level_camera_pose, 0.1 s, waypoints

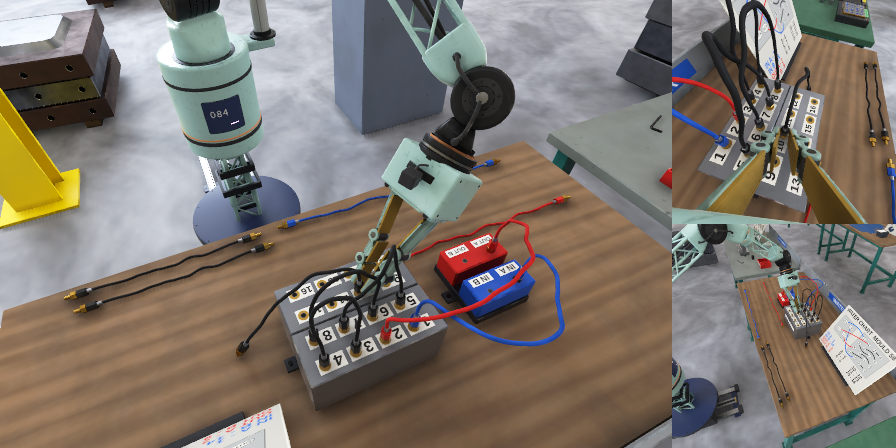R 41 577 404, -48 81 -34, -58 0 82, 16. Base. Camera 721, -2 73 68, 100 3 0
R510644351452581466442500582016 B500500500

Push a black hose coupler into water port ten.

R510644351452581466442500582027
